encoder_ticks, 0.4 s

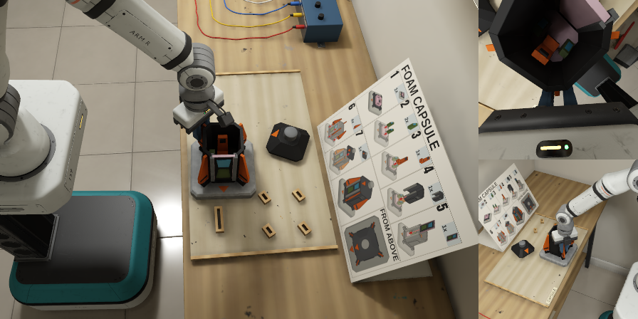R joints -4 19 122 0 39 48, 488 28 111, 0 0 -100, -69 -72 0, 14. Torso joints 513. Base. Camera 531 -489 911, 5 48 -87, 100 -3 4
2004,2267,3435,2045,2490,2591,14,513,0,0,2048

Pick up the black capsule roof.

2004,2239,3422,2045,2530,2591,14,513,0,0,2048
